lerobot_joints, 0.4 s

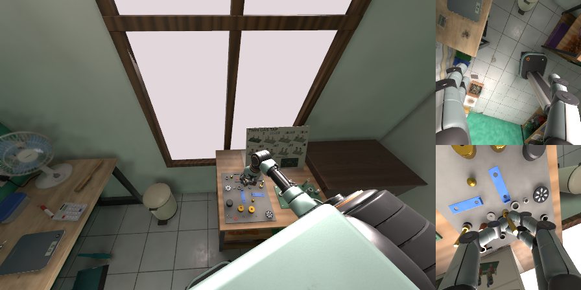R joints 1 27 89 34 -83 -50, 446 -372 100, 11 12 -99, 65 74 16, 0, tips 0 -8 144, 12 8 147, -12 2 144. L joints 25 82 114 -87 115 -63, 390 454 520, 1 -1 -100, 0 -100 1, 126, tips 0 75 145, 12 -74 147, -12 -74 147. Torso joints 898. Base. Head -26 46. Camera 127 -33 861, 63 -30 -72, -43 -90 0
{"right_j1.pos": 0.6, "right_j2.pos": 27.1, "right_j3.pos": 88.6, "right_j4.pos": 34.0, "right_j5.pos": -83.1, "right_j6.pos": -49.6, "right_grip.pos": 0, "right_thumb_x.pos": 0.0, "right_thumb_y.pos": -8.1, "right_thumb_z.pos": 144.0, "right_index_x.pos": 11.5, "right_index_y.pos": 8.2, "right_index_z.pos": 146.8, "right_middle_x.pos": -11.5, "right_middle_y.pos": 2.0, "right_middle_z.pos": 144.0, "left_j1.pos": 24.8, "left_j2.pos": 81.5, "left_j3.pos": 114.2, "left_j4.pos": -86.8, "left_j5.pos": 115.0, "left_j6.pos": -63.2, "left_grip.pos": 100, "left_thumb_x.pos": 0.0, "left_thumb_y.pos": 75.1, "left_thumb_z.pos": 145.4, "left_index_x.pos": 11.5, "left_index_y.pos": -74.1, "left_index_z.pos": 146.5, "left_middle_x.pos": -11.5, "left_middle_y.pos": -74.1, "left_middle_z.pos": 146.5, "t1.pos": 897.7, "forward.pos": 0.0, "left.pos": 0.0, "turn_left.pos": 0.0, "pan.pos": -25.7, "tilt.pos": 45.9}

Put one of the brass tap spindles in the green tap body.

{"right_j1.pos": -12.7, "right_j2.pos": 48.5, "right_j3.pos": 90.3, "right_j4.pos": 57.2, "right_j5.pos": -72.0, "right_j6.pos": -55.4, "right_grip.pos": 0, "right_thumb_x.pos": 0.0, "right_thumb_y.pos": -2.2, "right_thumb_z.pos": 142.0, "right_index_x.pos": 11.5, "right_index_y.pos": -1.2, "right_index_z.pos": 143.1, "right_middle_x.pos": -11.5, "right_middle_y.pos": 0.4, "right_middle_z.pos": 143.4, "left_j1.pos": 24.9, "left_j2.pos": 81.3, "left_j3.pos": 114.0, "left_j4.pos": -87.1, "left_j5.pos": 115.2, "left_j6.pos": -63.4, "left_grip.pos": 100, "left_thumb_x.pos": 0.0, "left_thumb_y.pos": 75.2, "left_thumb_z.pos": 145.4, "left_index_x.pos": 11.5, "left_index_y.pos": -74.1, "left_index_z.pos": 146.5, "left_middle_x.pos": -11.5, "left_middle_y.pos": -74.1, "left_middle_z.pos": 146.5, "t1.pos": 897.8, "forward.pos": -0.1, "left.pos": -0.1, "turn_left.pos": 0.0, "pan.pos": -25.7, "tilt.pos": 45.9}
